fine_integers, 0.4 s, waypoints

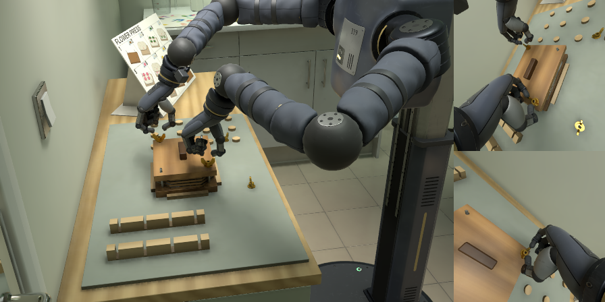R 595 -92 100, -13 -1 -99, 99 4 -13, 9, tips 17 30 107, 18 65 107, 7 43 73, -10 40 65, -22 40 57. L 487 79 99, -11 8 -99, -78 60 14, 9, tips 18 -30 106, 17 -64 108, 6 -44 73, -10 -41 63, -22 -40 57. Base. Camera 594 1087 635, -13 -88 -46, -99 17 -3
59485,-9197,9978,-21108,-22017,1568,895,1749,2998,10681,1757,6456,10737,651,4330,7297,-1006,4043,6471,-2200,3992,5656,48657,7937,9908,13569,-27562,-1868,915,1803,-2981,10644,1748,-6434,10819,641,-4359,7319,-989,-4094,6329,-2162,-3972,5718,0,0,0

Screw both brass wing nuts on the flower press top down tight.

59753,-9390,9946,-11719,-28210,2799,874,1774,2987,10674,1744,6382,10737,649,4337,7433,-1011,4054,6534,-2142,3994,5873,48410,7773,9947,22098,-20127,-2049,887,1800,-2992,10642,1749,-6329,10818,638,-4347,7427,-989,-4098,6526,-2153,-3979,5831,0,-2,-6
